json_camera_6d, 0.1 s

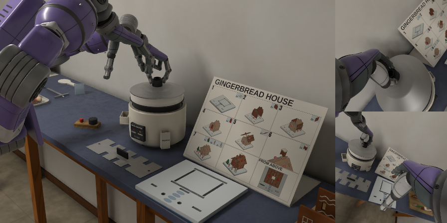R -112 -109 1089, -1 93 37, 81 -21 55, 96, tips 15 -12 123, 21 106 124, 4 106 125, -13 107 122. L -37 -117 1469, -1 93 37, -93 13 -34, 30, tips 16 -24 124, 24 -68 125, 7 -69 125, -10 -43 56. Base. Camera 678, 1 -93 -37
{"right": {"position": [-0.112, -0.109, 1.089], "rotation": [-0.588, -0.307, 0.748, 0.809, -0.212, 0.549], "gripper": 0.096, "thumb": [0.015, -0.012, 0.123], "index": [0.021, 0.106, 0.124], "middle": [0.004, 0.106, 0.125], "ring": [-0.013, 0.107, 0.122]}, "left": {"position": [-0.037, -0.117, 1.469], "rotation": [0.363, 0.345, -0.866, -0.932, 0.126, -0.341], "gripper": 0.030, "thumb": [0.016, -0.024, 0.124], "index": [0.024, -0.068, 0.125], "middle": [0.007, -0.069, 0.125], "ring": [-0.010, -0.043, 0.056]}, "base": [0.000, 0.000, 0.000]}

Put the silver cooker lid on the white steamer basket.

{"right": {"position": [-0.112, -0.109, 1.089], "rotation": [-0.588, -0.307, 0.748, 0.809, -0.211, 0.549], "gripper": 0.096, "thumb": [0.015, -0.012, 0.123], "index": [0.021, 0.106, 0.124], "middle": [0.004, 0.106, 0.125], "ring": [-0.013, 0.107, 0.122]}, "left": {"position": [-0.037, -0.117, 1.469], "rotation": [0.363, 0.345, -0.866, -0.932, 0.124, -0.341], "gripper": 0.029, "thumb": [0.016, -0.023, 0.124], "index": [0.025, -0.068, 0.125], "middle": [0.007, -0.070, 0.125], "ring": [-0.010, -0.042, 0.056]}, "base": [0.000, 0.000, 0.000]}
